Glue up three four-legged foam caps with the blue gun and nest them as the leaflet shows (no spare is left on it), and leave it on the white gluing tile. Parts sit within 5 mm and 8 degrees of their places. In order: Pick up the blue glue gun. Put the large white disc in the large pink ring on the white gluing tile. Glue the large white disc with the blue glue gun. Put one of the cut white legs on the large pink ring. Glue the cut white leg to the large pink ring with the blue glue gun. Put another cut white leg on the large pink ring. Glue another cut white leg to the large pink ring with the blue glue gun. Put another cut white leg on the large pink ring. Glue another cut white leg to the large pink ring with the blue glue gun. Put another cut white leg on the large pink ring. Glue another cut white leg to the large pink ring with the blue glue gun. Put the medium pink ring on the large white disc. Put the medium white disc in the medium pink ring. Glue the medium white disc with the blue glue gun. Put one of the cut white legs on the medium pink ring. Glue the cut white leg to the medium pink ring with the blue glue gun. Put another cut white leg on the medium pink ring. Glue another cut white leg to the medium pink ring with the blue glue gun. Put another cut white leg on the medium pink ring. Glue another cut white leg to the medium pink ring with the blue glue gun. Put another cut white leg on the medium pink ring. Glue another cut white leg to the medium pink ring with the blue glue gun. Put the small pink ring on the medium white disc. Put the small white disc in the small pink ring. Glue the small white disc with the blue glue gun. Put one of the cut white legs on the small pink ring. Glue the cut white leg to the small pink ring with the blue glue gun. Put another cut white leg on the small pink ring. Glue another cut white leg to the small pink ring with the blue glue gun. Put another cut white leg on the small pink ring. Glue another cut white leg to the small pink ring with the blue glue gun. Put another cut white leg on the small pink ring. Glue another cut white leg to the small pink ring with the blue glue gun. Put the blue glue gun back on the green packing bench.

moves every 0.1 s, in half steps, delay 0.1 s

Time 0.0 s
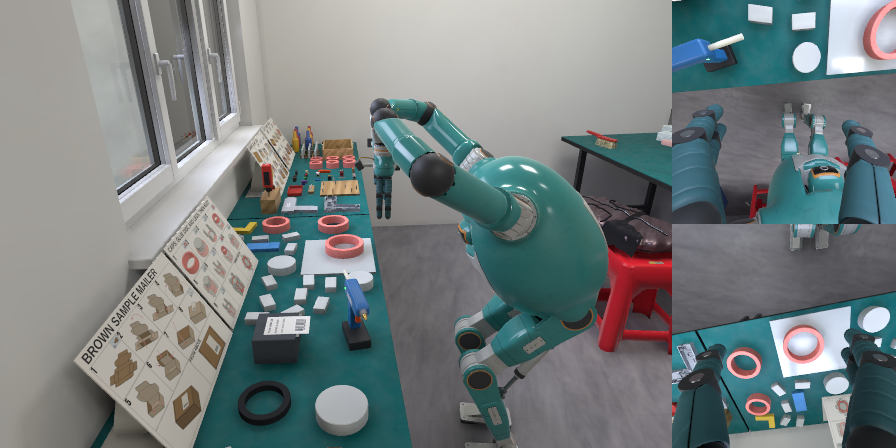C523 R536618641500600500486500401126t500425646i512574647m488574647e586574696 L532611550499600500514500599126t500575645i512426647m488426647e550570479

hold
R500496500 L500496500
R500484500e494500502 L500484500e488506502
R502470500500500502500e490494504 L502470500e480504504
R500458500e492480502 L502460500500500502500e482492504
R502450500e494470498 L502450500e488480506
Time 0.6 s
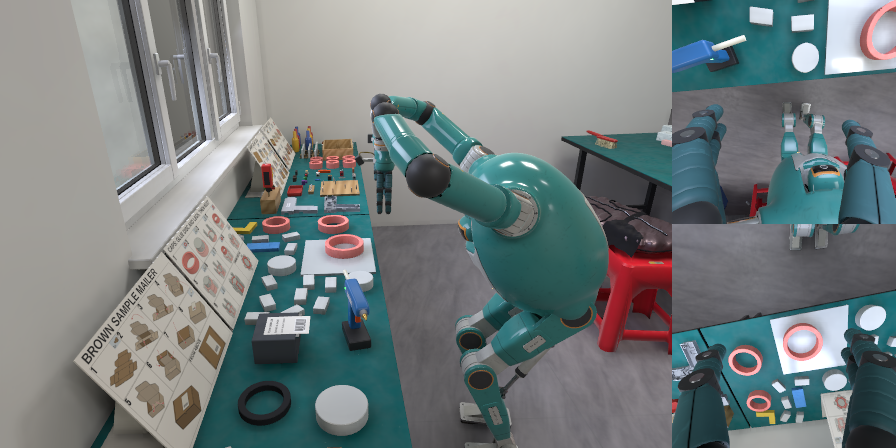C523 R536613641499600500486499401126t500425646i512574647m488574647e585574696 L532606549499600500514500599126t500575645i512426647m488426647e548571479

R502440500e494466496 L502440500e492474510
R502446500e498466496 L502446500500500500500e496472508
R500456500500500502500e500466496 L500456500e500470504
R500458500e502464498 L500460500e502468504
R502456500e504458496 L502456500500500502500e504464504
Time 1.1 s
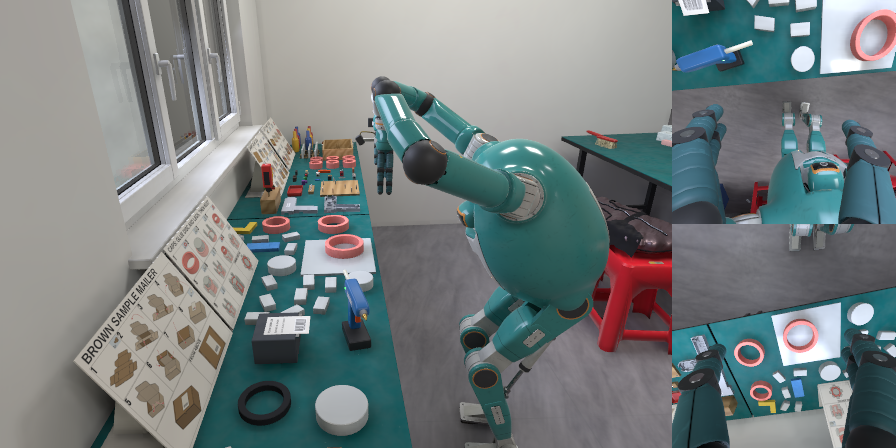C523 R537599641498600500486499401126t500425646i512574647m488574647e585565695 L532592549498600501514500599126t500575645i512426647m488426647e546564481

R502456500e506456494 L502456500e506462502
R502456500e508454494 L502456500e508460502
R500454500e510452492 L500456500e510458504
R500456500502500502500e510454492 L500456500e512460504
R500458498e512454490 L500458500e516462502
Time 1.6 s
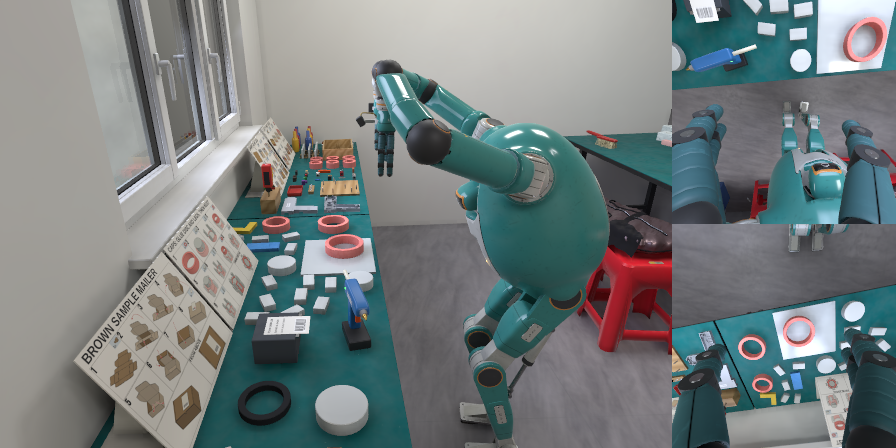C523 R537587641498600500486499401126t500425646i512574647m488574647e587553694 L533580549498600501514500599126t500575645i512426647m488426647e548553482

R500460500500500500500e512456490 L500460500e518464504
R500468500e514460488 L498468500e518468506
R496482500500500498500e512470486 L496482500e520476506
R494500502500500496500e504488488 L494498500500500496500e510494506
R494506500e498502494 L494504502e502506506
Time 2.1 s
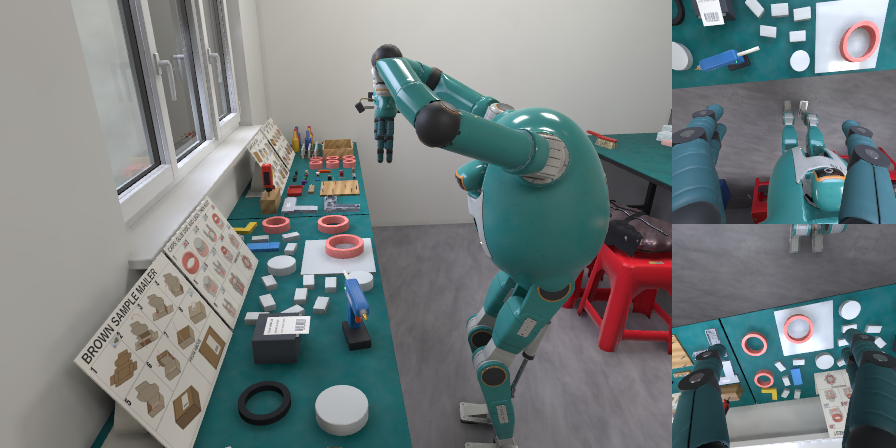C523 R537579641498600500486500401126t500425646i512574647m488574647e590542691 L532572549498600500514500599126t500575645i512426647m488426647e552545483

Re494510500
R498496500500500500500 L500496500
R502492500
hold
E493501
